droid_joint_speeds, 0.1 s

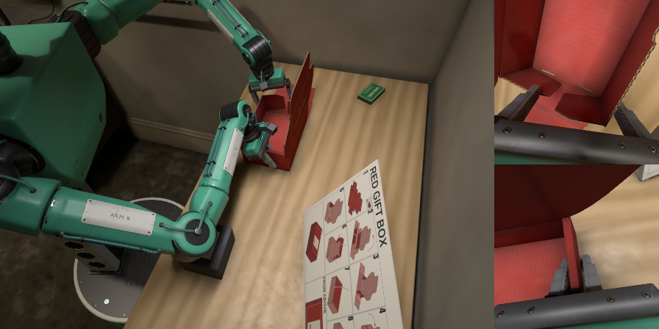R joints 60 3 -80 86 29 -98 92, 607 77 33, 48 -15 -86, -29 -96 1, 19. L joints 95 54 -115 103 77 -58 -45, 616 313 65, 24 -4 -97, -96 14 -25, 110. Torso joints 610. Base. Camera 618 -582 905, -9 59 -80, 100 3 -8

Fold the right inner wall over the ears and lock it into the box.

[0.00, 0.00, 0.00, 0.00, 0.00, 0.00, 0.00, 0.79, 0.00, 0.00, 0.00, 0.00, 0.00, 0.00, 0.00, 0.00, 0.000, 0.000, 0.000, 0.00]
